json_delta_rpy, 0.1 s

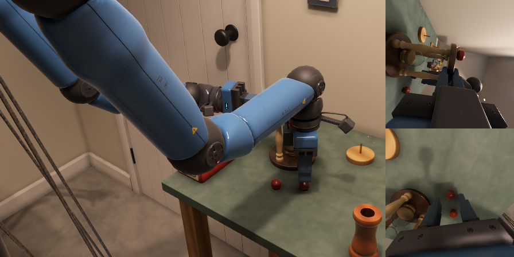R 561 -147 54, 1 1 -100, -71 -70 -2, 42. L 608 4 146, 45 -89 0, 0 0 100, 13. Base. Camera -96 -718 718, 46 72 -52, 79 -60 -12

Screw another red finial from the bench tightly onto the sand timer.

{"right": {"position": {"x": 0.1, "y": -0.2, "z": -3.2}, "rotation": {"roll": -0.4, "pitch": 0.3, "yaw": 1.3}}, "left": {"grip": 0.01}}
